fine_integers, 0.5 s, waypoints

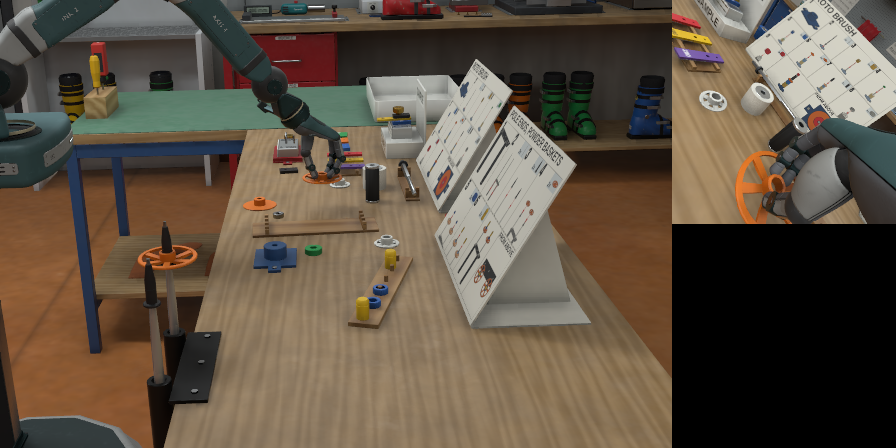R 658 231 86, 1 0 -100, 94 33 1, 17, tips 15 30 124, 24 62 125, 6 62 125. Base. Camera 644 -1673 631, 2 94 -33, 100 -3 -2
65816,23064,8561,18103,25639,109,1662,1520,3037,12398,2410,6217,12491,627,6179,12509,0,0,0

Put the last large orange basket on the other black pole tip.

60740,6125,16599,21293,23074,21,187,1617,4269,12047,2308,5647,12312,606,5590,12293,3,-1,1
